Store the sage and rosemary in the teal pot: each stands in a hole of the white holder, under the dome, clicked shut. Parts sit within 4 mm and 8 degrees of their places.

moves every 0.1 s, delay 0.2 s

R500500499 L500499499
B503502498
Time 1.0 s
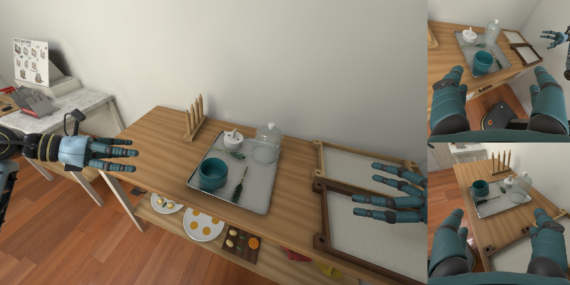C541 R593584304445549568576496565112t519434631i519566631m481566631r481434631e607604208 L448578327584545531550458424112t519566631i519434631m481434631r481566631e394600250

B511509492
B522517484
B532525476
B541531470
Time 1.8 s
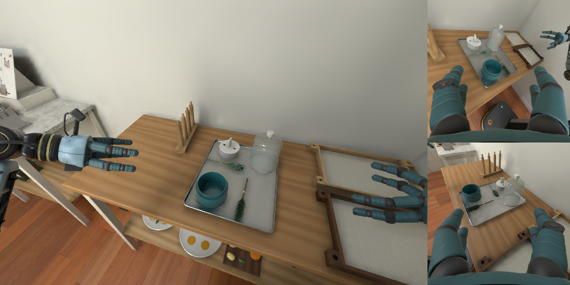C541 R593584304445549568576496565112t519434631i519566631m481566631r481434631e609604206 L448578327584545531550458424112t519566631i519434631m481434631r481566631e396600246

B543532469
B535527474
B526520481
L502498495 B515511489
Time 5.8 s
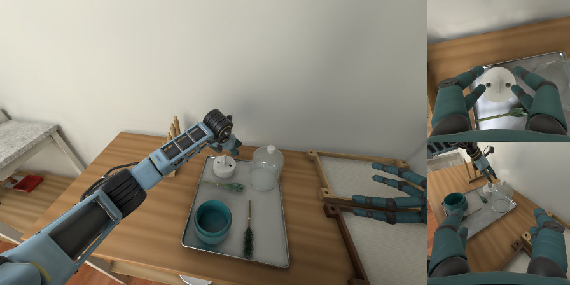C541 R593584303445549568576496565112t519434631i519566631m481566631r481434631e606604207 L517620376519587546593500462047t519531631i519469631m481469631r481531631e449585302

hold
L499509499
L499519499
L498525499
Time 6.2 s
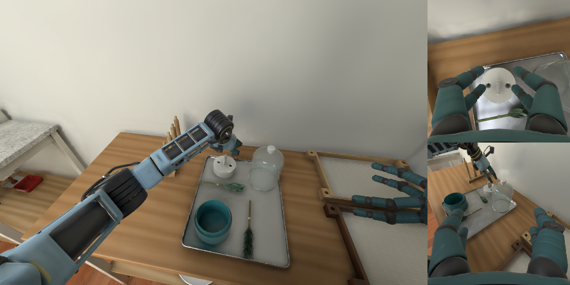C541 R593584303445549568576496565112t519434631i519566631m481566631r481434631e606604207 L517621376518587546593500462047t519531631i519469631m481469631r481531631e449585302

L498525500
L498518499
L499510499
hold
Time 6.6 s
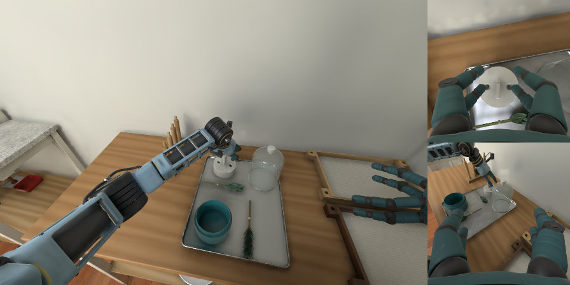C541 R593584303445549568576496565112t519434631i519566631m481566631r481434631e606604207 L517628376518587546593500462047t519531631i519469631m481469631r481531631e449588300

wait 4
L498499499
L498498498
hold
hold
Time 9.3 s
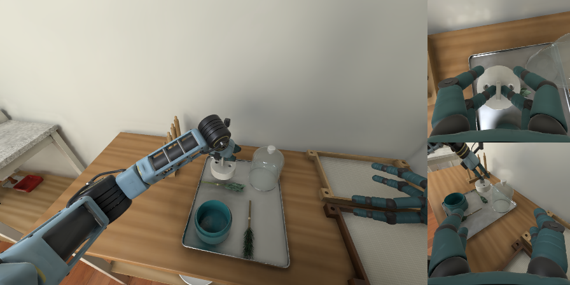C541 R593584303444549568576496565112t519434631i519566631m481566631r481434631e607604207 L513612358518585549594500466047t519531631i519469631m481491627r481509627e438589300

L490478425499493506500e487466513
L487483424500494504500e486465512
L483489424502495502500e484464510
L480497427505498498500e479467506
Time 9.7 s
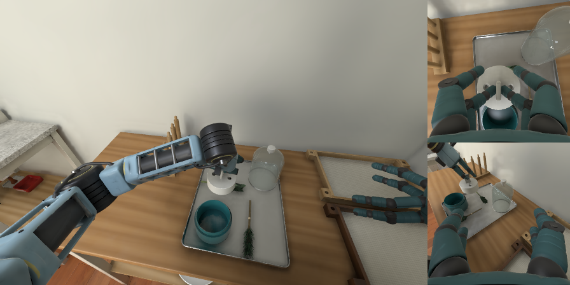C541 R593584303444549567576496565112t519434631i519566631m481566631r481434631e607604207 L510604335510586551596505473047t519531631i519469631m481491627r481509627e432580303

L477504434507500495500e476469502
L478510448506502494500e475474499
L482513463505502494500e478481498
L488511478e486489498
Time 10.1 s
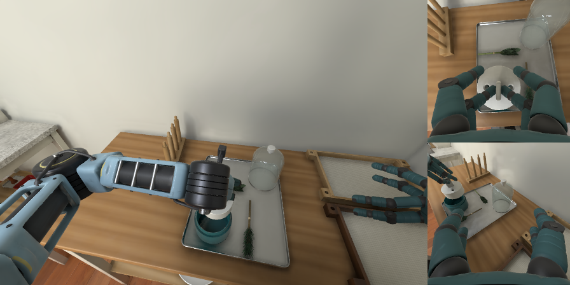C541 R593584304444549568576496565112t519434631i519566631m481566631r481434631e607604208 L504604314514580558596503474047t519531631i519469631m481491627r481509627e425570305

L493507488501501498500e492493499
hold
hold
hold
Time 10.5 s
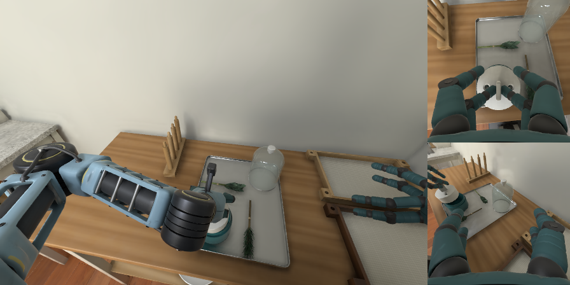C541 R593584304445549567576496565112t519434631i519566631m481566631r481434631e607604208 L502606310516579559596501473047t519531631i519469631m481491627r481509627e422567304

hold
L501503505500500499500
L502507511501500499500
L502510511
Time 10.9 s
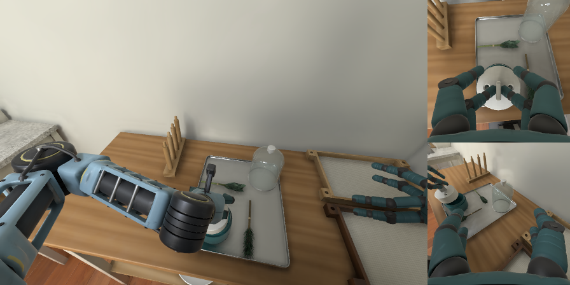C541 R593584304445549568576496565112t519434631i519566631m481566631r481434631e607604208 L502607310517579559596500473047t519531631i519469631m481491627r481509627e422567304

L501512507
L500511501
L499509499499500500500
L499507500496500501500
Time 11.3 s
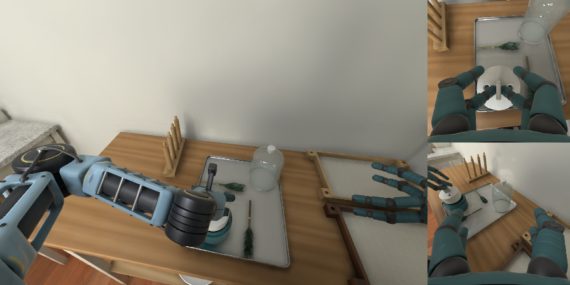C541 R593584304445549568576496565112t519434631i519566631m481566631r481434631e607604208 L503610313517578560596500473047t519531631i519469631m481491627r481509627e421568304

L500507503493500502500
L501509506492500502500
L501511507491500502500
L501514505493500501500
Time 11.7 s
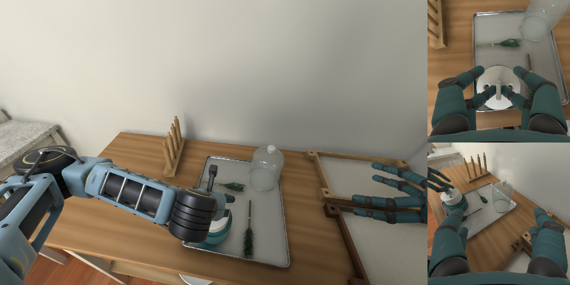C541 R593584304445549568576496565112t519434631i519566631m481566631r481434631e607604208 L503613314515582555596500473047t519531631i519469631m481491627r481509627e421569304

L501517503495500501500
L500521501
L500522499
L499520499499500500500
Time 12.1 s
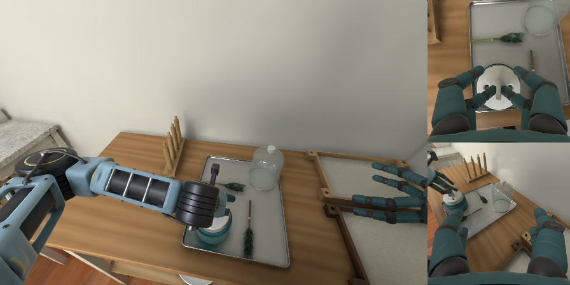C541 R593584304445549568576496565112t519434631i519566631m481566631r481434631e607604208 L504618315514586550596500473047t519531631i519469631m481491627r481509627e421570303

L499518498
L499514499
L499511499
L499507499
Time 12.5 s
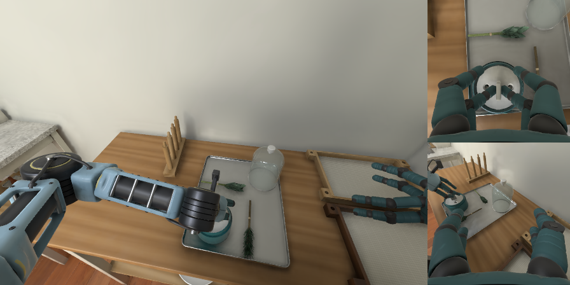C541 R593584304445549568576496565112t519434631i519566631m481566631r481434631e607604208 L504625315514586549596500473047t519531631i519469631m481491627r481509627e421573303

hold
hold
hold
Lm500488499r500512499
Lm500490498r500509498
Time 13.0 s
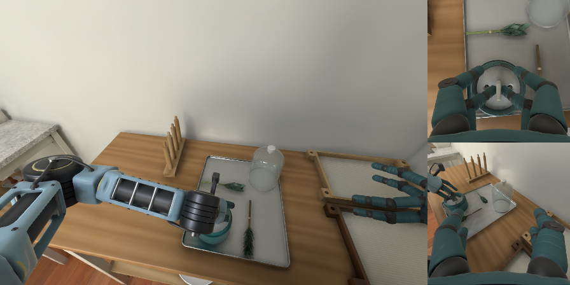C541 R593584304445549568576496565112t519434631i519566631m481566631r481434631e607604208 L504626315514586549596500473047t519531631i519469631m481491627r481509627e421574302

Lm500491497r500509497
Lm500485500r500515501
Lm500485504r500516504
Lm500491504r500510504
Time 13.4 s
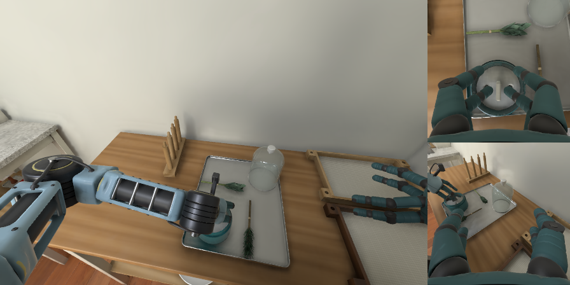C541 R593584304445549568576496565112t519434631i519566631m481566631r481434631e607604208 L504626315514586549596500473047t519531631i519469631m481480625r481520625e421574302

Lm500496504r500505504
Lm500498503r500502503
hold
hold
L499489499
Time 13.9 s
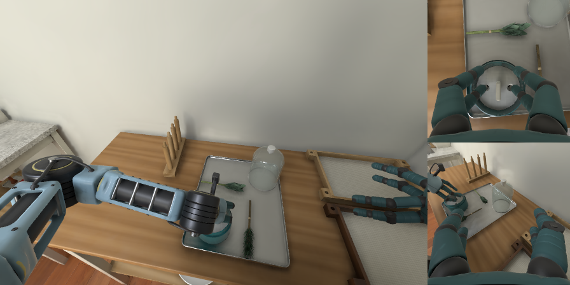C541 R593584304445549568576496565112t519434631i519566631m481566631r481434631e607604208 L504626315514586549596500473047t519531631i519469631m481469631r481531631e421574302

L500478499
L505468496
L512465491499500501500
L527473481498499502500
L541486472497497503500
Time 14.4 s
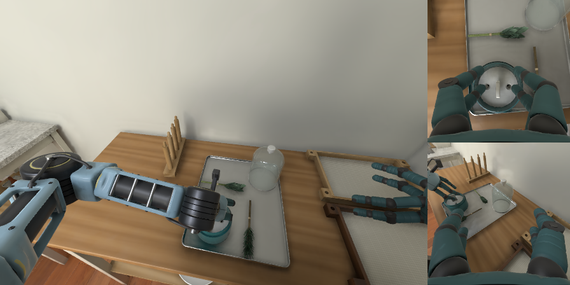C541 R593584304445549568576496565112t519434631i519566631m481566631r481434631e607604208 L505620315514586549596500473047t519531631i519469631m481468631r481531631e423571304

L552505466497495502500e572501511
L555520466497494501500e574502505
L549533472
L540540480499497498500
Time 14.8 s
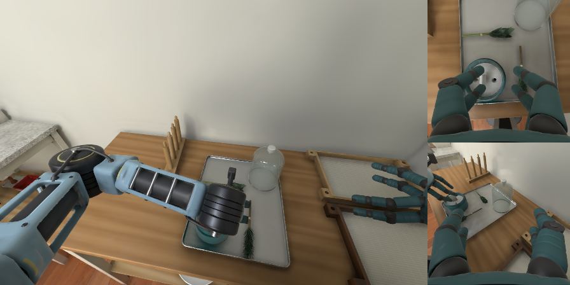C541 R593584304445549568576496565112t519434631i519566631m481566631r481434631e607604208 L517616307510588547597501476047t519531631i519469631m481468631r481531631e443571307

L526539488
L514534493
L506522497
L502512498
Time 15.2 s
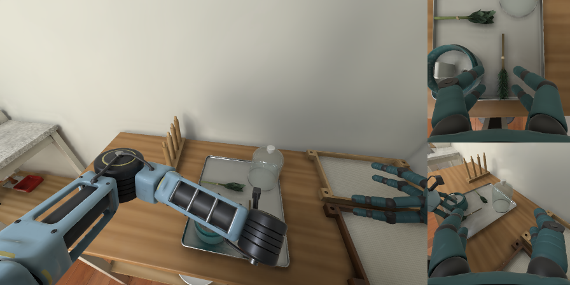C541 R593584304445549568576496565112t519434631i519566631m481566631r481434631e606604208 L529628301509588546598501480047t519531631i519469631m481468631r481531631e454575305

hold
hold
hold
hold
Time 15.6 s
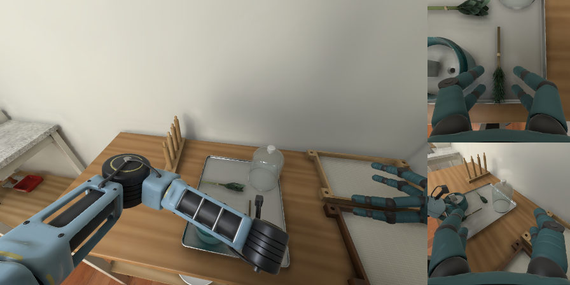C541 R593584304445549568576496565112t519434631i519566631m481566631r481434631e607604208 L531632300509588546598500480047t519531631i519469631m481468631r481531631e455576305

L498506500
L499513500
L499519500
L499522500
L498521500
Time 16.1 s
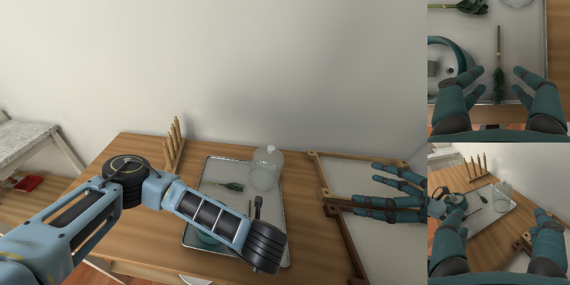C541 R593584304445549568576496565112t519434631i519566631m481566631r481434631e607604208 L531634300510588546598500480047t519531631i519469631m481468631r481531631e455578304

L499518499
L498513499
hold
hold
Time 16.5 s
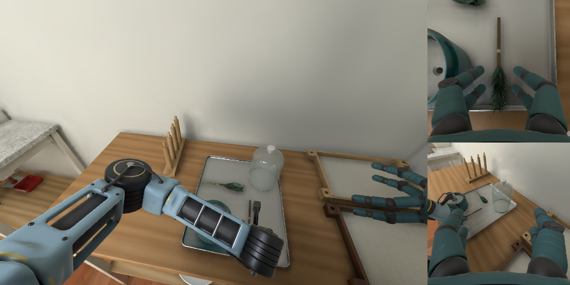C541 R593584304445549568576496565112t519434631i519566631m481566631r481434631e607604208 L530641300509588546598500480047t519531631i519469631m481468631r481531631e455580303

L499500499
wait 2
Lm500503501r500497501
Lm500507499r500493499
Lm500507499r500493499
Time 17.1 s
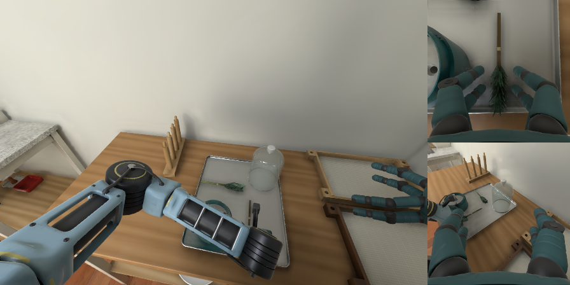C541 R593584304445549568576496565112t519434631i519566631m481566631r481434631e607604208 L530642300510588546598500480047t519531631i519469631m481470631r481530631e455580303

Lm500507499r500493499
Lm500507498r500493498
Lm500507498r500493498
hold
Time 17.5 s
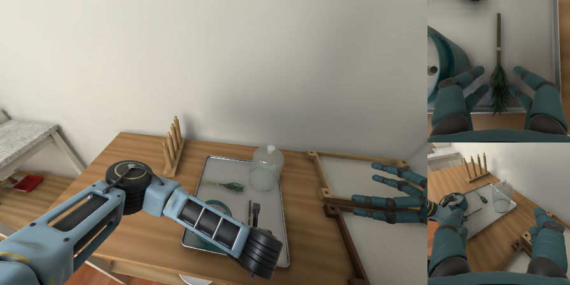C541 R593584304445549568576496565112t519434631i519566631m481566631r481434631e607604208 L530642300510588546598500480047t519531631i519469631m481475630r481525631e455580303

hold
Lm500506499r500494499
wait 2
L498489499
L498478500499498499500
L497465501495495496500
L495459501491491494500
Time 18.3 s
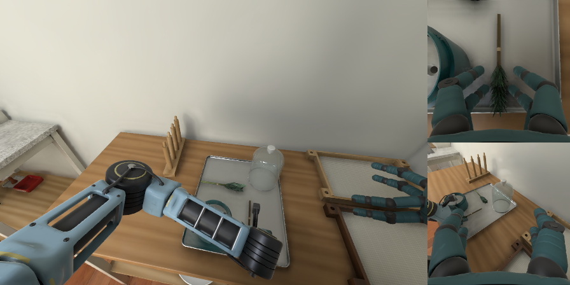C541 R593584304445549568576496565112t519434631i519566631m481566631r481434631e607604208 L530640300510588546598500480047t519531631i519469631m481475630r481525630e455579304

L494459501487488491500
L494463502485486489500
L494469502484485489500
L495473502483484488500
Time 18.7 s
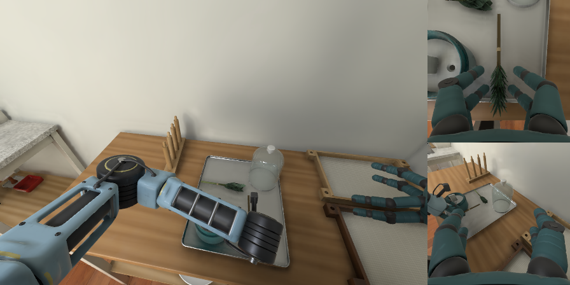C541 R593584304445549568576496565112t519434631i519566631m481566631r481434631e606604208 L529629301512592538599492489047t519531631i519469631m481475630r481525630e450577305

L496476502483484488500
L496478502483484488500
L497479502484484488500
L497480502484484488500
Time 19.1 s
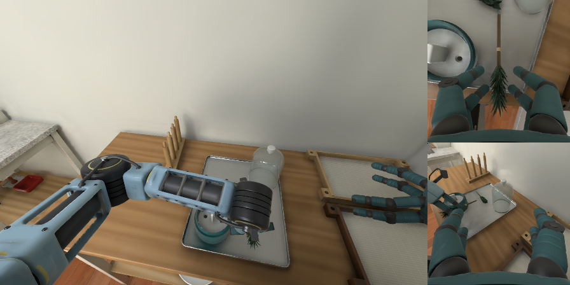C541 R593584304445549568576496565112t519434631i519566631m481566631r481434631e607604208 L528621301519595523597479509047t519531631i519469631m481475630r481525630e443577305

L497481501483485488500
L498482502483485487500
L498482501483485487500
L498482502484484487500
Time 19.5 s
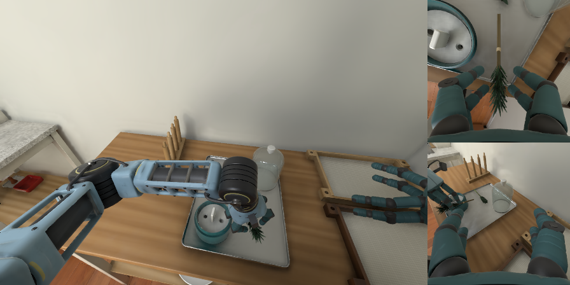C541 R593584304445549568576496565112t519434631i519566631m481566631r481434631e607604208 L528614302528596510591470530047t519531631i519469631m481475630r481525630e438580304

L498482502484484487500
L498483502484484487500
L497483502483485487500
L496483502483485487500
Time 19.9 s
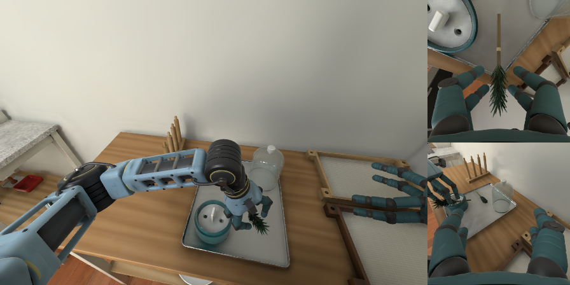C541 R593584304445549568576496565112t519434631i519566631m481566631r481434631e607604208 L528609302540591499579466550047t519531631i519469631m481475630r481525630e432582302

L495483502483485487500
L494484502483485487500
L493484503483485487500
L491484504483484488500
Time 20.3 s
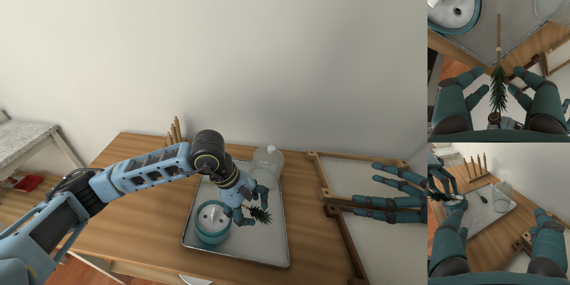C541 R593584304445549568576496565112t519434631i519566631m481566631r481434631e607604208 L527604303553584490565467568047t519531631i519469631m481475630r481525630e427586299

L489485504483484488500
L487485505483485488500
L483487506483485488500
L480488506483485488500
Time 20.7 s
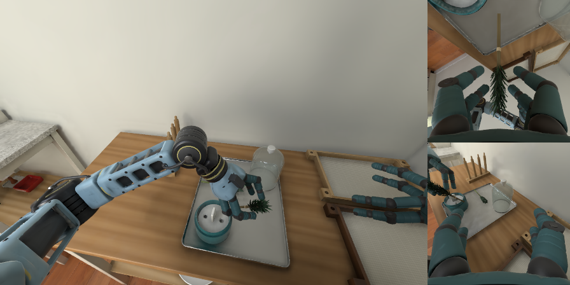C541 R593584304445549568576496565112t519434631i519566631m481566631r481434631e607604208 L525598304567573485546475585047t519531631i519469631m481475630r481525630e420589295

L474491508483485488500
L470494509483485488500
L465499510483486489500
L464504510484487490500e466504465
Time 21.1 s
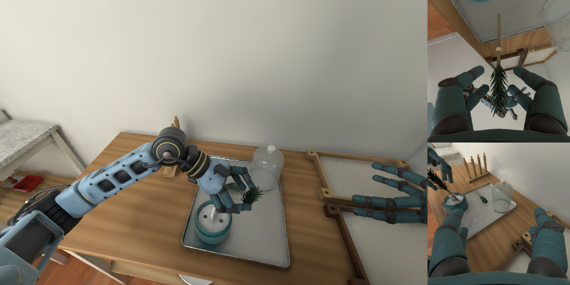C541 R593584304444549568576496565112t519434631i519566631m481566631r481434631e607604208 L519595306577562485531485594047t519531631i519469631m481475630r481525630e410591288

L468510508488490492500
L475514506492493495500
L485512504495496497500
L492507502
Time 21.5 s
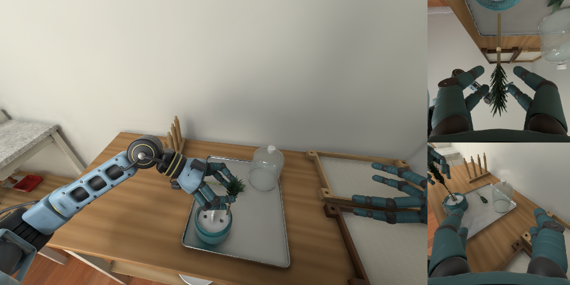C541 R593584304445549568576496565112t519434631i519566631m481566631r481434631e607604208 L509597310585551486516499599047t519531631i519469631m481475630r481525630e401592278

L497503500
hold
hold
hold
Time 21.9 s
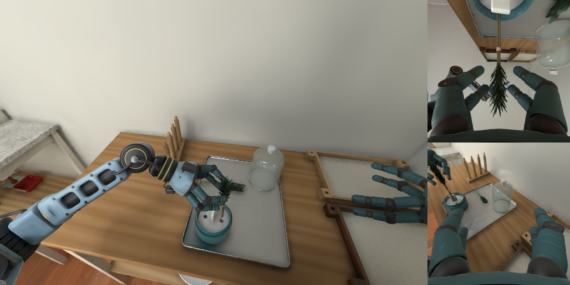C541 R593584304445549568576496565112t519434631i519566631m481566631r481434631e607604208 L507599311586549487514502599047t519531631i519469631m481475630r481525630e399592276

L499505499
L499510499501501501500
L499515499
L500517499
L500519499500500501500
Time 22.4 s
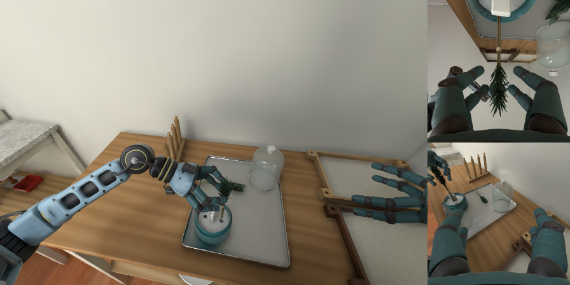C541 R593584304445549568576496565112t519434631i519566631m481566631r481434631e607604208 L507600311586550486515501599047t519531631i519469631m481475630r481525630e399593275

L501520499
L501520499
L501520500
L501519500
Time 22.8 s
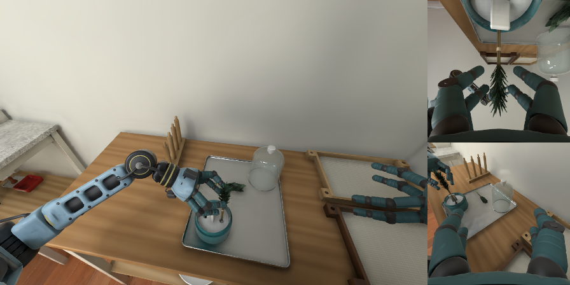C541 R593584304445549568576496565112t519434631i519566631m481566631r481434631e607604208 L507606311585550486515501599047t519531631i519469631m481475630r481525630e399594274

L500517499
L500514499
L499512499
hold
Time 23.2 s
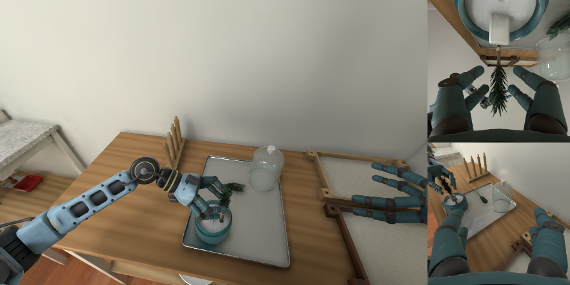C541 R593584304445549568576496565112t519434631i519566631m481566631r481434631e607604208 L507613311585550486515501599047t519531631i519469631m481475630r481525630e400596273

hold
hold
hold
Lm500495500r500505500
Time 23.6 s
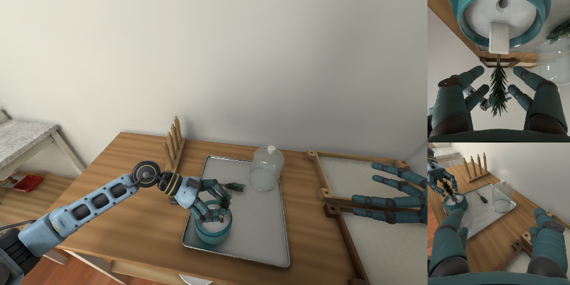C541 R593584304445549568576496565112t519434631i519566631m481566631r481434631e607604208 L507615311585550486515501599047t519531631i519469631m481475630r481525630e400596272

hold
Lm500494500r500506500
Lm500495500r500505500
Lm500497500r500503500
Lm500499501
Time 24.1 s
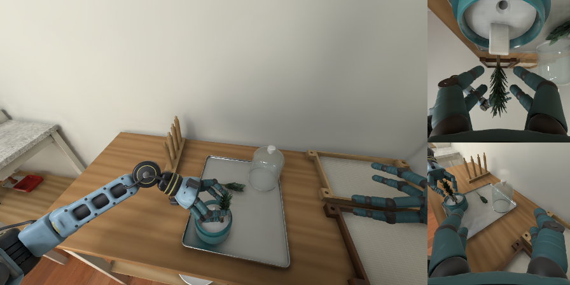C541 R593584304445549568576496565112t519434631i519566631m481566631r481434631e607604208 L507615311585550486515502599047t519531631i519469631m481470630r481530630e400596272

Lr500500501
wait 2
L491493500
L482487502
L473482504500500502500
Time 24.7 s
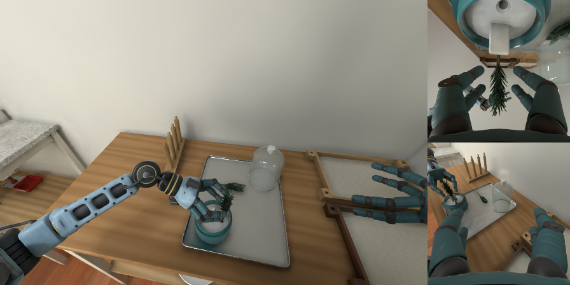C541 R593584304445549568576496565112t519434631i519566631m481566631r481434631e607604208 L507615311585551486515501599047t519531631i519469631m481468631r481531631e400596272

L469481506501500504500
L471485510503501510500
L476492515504501516500
L483500520506501521500
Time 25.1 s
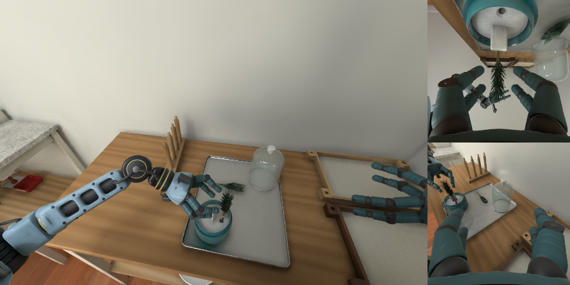C541 R593584304445549568576496565112t519434631i519566631m481566631r481434631e607604208 L498609313583554487515501599047t519531631i519469631m481468631r481531631e395590271

L490506526507501524500
L499511532508501525500
L508515537509500526500
L520520541510499526500
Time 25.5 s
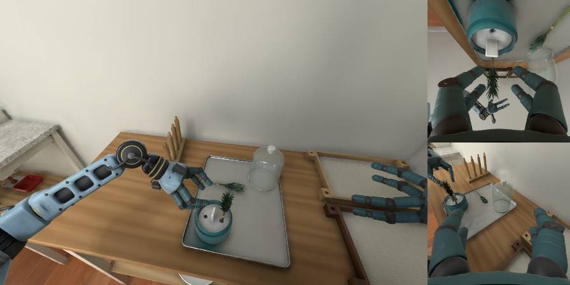C541 R593584304445549568576496565112t519434631i519566631m481566631r481434631e607604208 L494611321568573490517498599047t519531631i519469631m481468631r481531631e398587279

L530524543511499526500
L537526542511498525500
L540527539511498525500
L540527533512498525500
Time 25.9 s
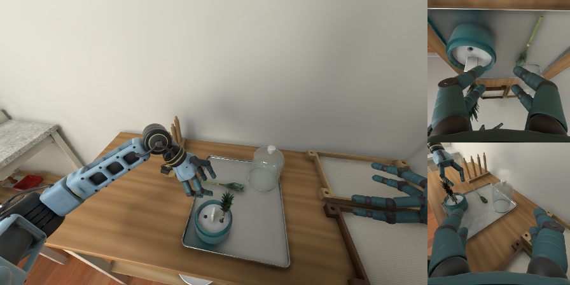C541 R593584304445549568576496565112t519434631i519566631m481566631r481434631e607604208 L500617332549587497517494598047t519531631i519469631m481468631r481531631e414587293

L537527528511498525500
L532525522511498524500
L527524517510498522500
L520521512508498518500
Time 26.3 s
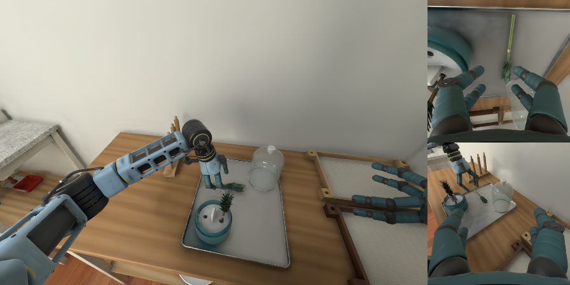C541 R593584303445549568576496565112t519434631i519566631m481566631r481434631e607604207 L511626343524597507518488598047t519531631i519469631m481468631r481531631e435584301

L514518508506498513500
L507512504504499508500
L503507501
hold
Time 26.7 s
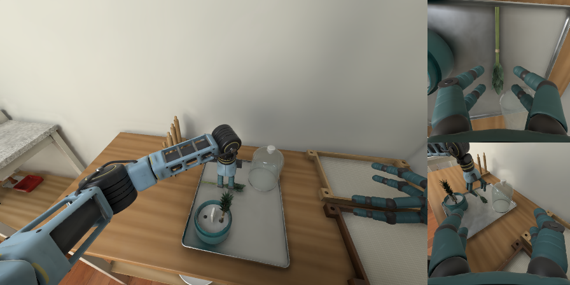C541 R593584303445549568576496565112t519434631i519566631m481566631r481434631e606604207 L517633347505599515519484597047t519531631i519469631m481468631r481531631e447582303

hold
hold
hold
hold
